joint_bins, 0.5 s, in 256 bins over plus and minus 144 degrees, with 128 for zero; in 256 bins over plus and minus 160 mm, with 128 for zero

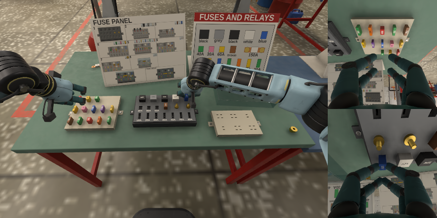R joints 82 33 -93 93 -124 67 158, 597 -102 72, 50 5 -86, -1 100 5, 8, tips 18 -12 129, 19 13 130, -19 5 128, -19 -5 128. L joints 67 81 -63 128 -112 75 138, 480 309 159, 50 0 -87, -1 100 0, 23, tips 19 20 131, 19 -19 131, -19 -19 131, -19 20 131. Torso joints 696. Base. Head 0 52. Camera 128 1 540, 62 0 -78, 0 -100 0

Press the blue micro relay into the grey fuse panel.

127 128 128 127 127 127 128 0 128 128 128 128 128 128 128 128 128 128 128 128 128 128 128 128 128 128 128 54 128 128 128 128 128 128 128 128 128 128 128 128 128 128 128 128 128 128
